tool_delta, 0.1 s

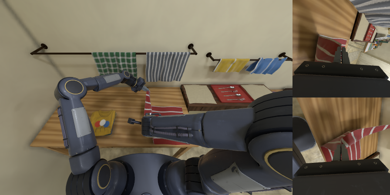R 11 550 267, -2 88 47, 12 -46 88, 2. L 6 550 561, 70 70 16, 68 -72 15, 2. Base. Head 0 49. Camera 1597, 0 75 66, 100 0 0

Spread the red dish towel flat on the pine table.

R517489518501501497498 L504473501504498503498 E499500
